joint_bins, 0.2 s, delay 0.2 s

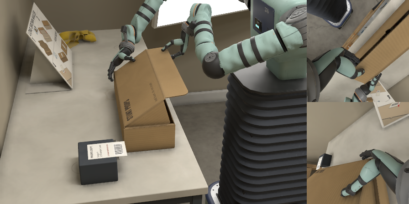R joints 92 49 -127 70 33 40 156, 600 -139 118, -13 97 -19, 80 -1 -60, 81, tips 14 -20 98, 18 98 99, 3 98 101. L joints 69 -3 -60 97 79 -147 -38, 432 -121 186, 95 -2 -30, 30 0 96, 11, tips 12 -27 103, 17 -50 105, 2 -51 105. Torso joints 260. Base. Camera 737 1371 818, -15 -86 -49, -98 17 0

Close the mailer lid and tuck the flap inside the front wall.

128 129 128 129 128 128 128 255 128 128 128 128 128 128 128 128 128 152 137 129 94 184 156 101 0 128 120 125 128 133 126 129 131 126 128 128 128 128
